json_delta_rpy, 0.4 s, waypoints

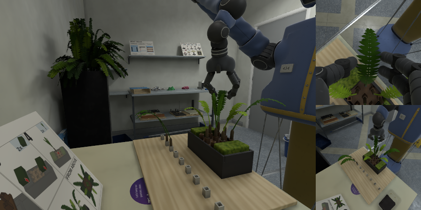R 516 -65 1048, -34 -27 -90, -68 73 4, 41, tips 0 -33 176, 15 31 178, -15 31 178. Base. Camera 992 533 1132, -27 -94 -19, -96 28 -2

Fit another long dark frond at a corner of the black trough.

{"arm": {"position": {"x": -0.2, "y": 0.9, "z": -7.5}, "rotation": {"roll": 0.1, "pitch": 0.0, "yaw": 0.0}, "grip": 0.17, "thumb": {"thumb_x": 0.0, "thumb_y": 7.6, "thumb_z": -1.9}, "index": {"index_x": 0.0, "index_y": -5.8, "index_z": -1.2}, "middle": {"middle_x": 0.0, "middle_y": -4.9, "middle_z": -1.0}}}
